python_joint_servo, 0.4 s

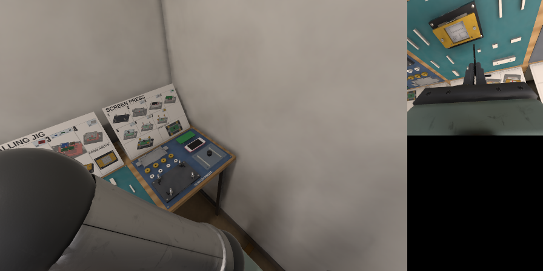R joints -65 24 -31 117 -11 29 61, 464 256 131, 37 -9 -93, 25 97 0, 4. Torso joints 510. Base. Camera -7 93 706, 54 -51 -67, -69 -72 0
arm.servo_j([-1.131, 0.410, -0.538, 2.043, -0.196, 0.503, 1.065])
arm.gripper.move(0.004)
torso.move(0.510)
base.move(0.000, 0.000, 0.000)

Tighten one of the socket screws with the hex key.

arm.servo_j([-1.561, 0.413, -0.827, 2.282, -0.757, 0.213, 1.574])
arm.gripper.move(0.000)
